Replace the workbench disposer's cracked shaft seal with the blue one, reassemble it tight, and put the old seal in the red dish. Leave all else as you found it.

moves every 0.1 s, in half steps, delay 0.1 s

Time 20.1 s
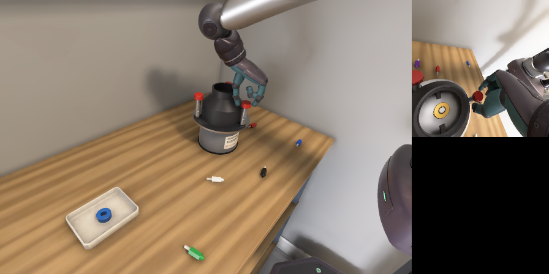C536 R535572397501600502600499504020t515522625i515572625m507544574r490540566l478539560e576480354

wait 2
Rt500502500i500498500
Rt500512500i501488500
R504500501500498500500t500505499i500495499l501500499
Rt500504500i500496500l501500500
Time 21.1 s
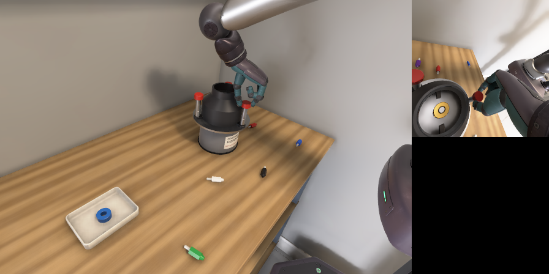C536 R535572397501600502600499508012t515528625i515565626m507544574r490540566l479539559e576480354

R502498501498406499500m500500497r500500497l501500497e541462473
R504498501498382499500m500500497r500500497
R504498501499376498500m500500497l500500498
R502498501499374498500m500500497r500500497l500500498
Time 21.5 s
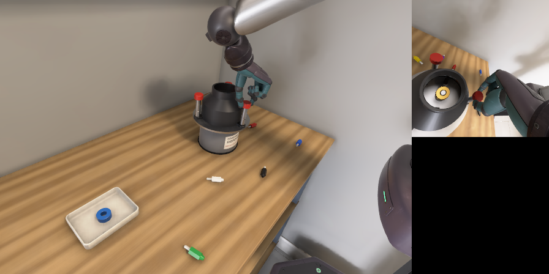C536 R535573397501600501584499554011t516529624i515564625m507544570r490540562l479539555e582474350

R502498501499374498500
R502498501499374498500t500517495i502484495m500500497r500501497l500501498
R504498499500376500500
R504498499500376500500t500518495m500500497l500501498
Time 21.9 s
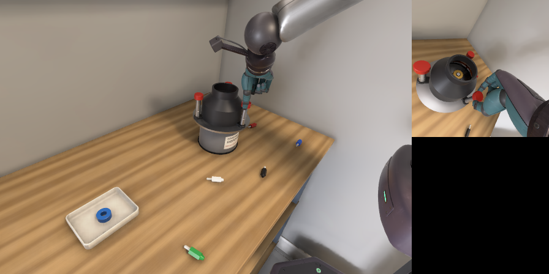C536 R535572397501600501521499598011t516528624i515564625m507544567r491540559l479540553e596465344

R504498499498378501500r499501498
R504498501498396501500
R504498501498418501500i503483495m500501499l500501499
R504498501500434500500e545500540
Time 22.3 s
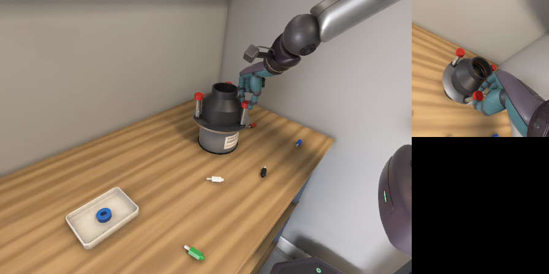C536 R535572397501600501449500586010t516529624i515565625m507544564r490541557l479541551e609461343

R504498501500438500500r500502499
R504500501498440501500e558512574
R502500501498440501500
R502500501498440501500e571532597
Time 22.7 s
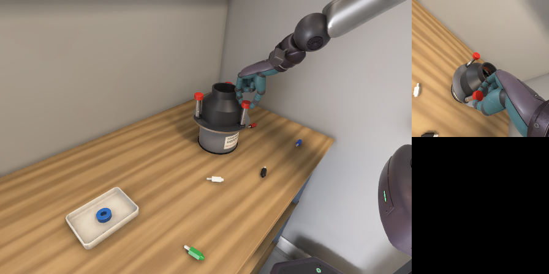C536 R535572397502600502419500558010t516530624i515566626m507545563r490543556l478541551e617462352

R502498501496438501500
R502500501496426499500e593576637
R502498501496408499500
R503496503496418501500
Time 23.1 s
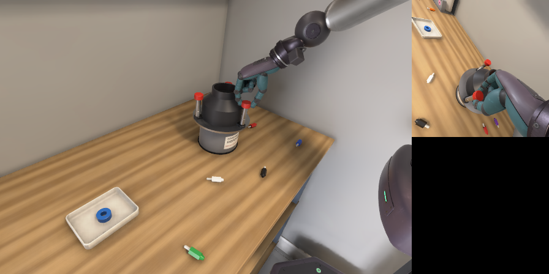C536 R535572397502600503402501522010t515530624i515565625m507545563r490543556l478541551e631469370

R503496503497450503500
hold
hold
hold
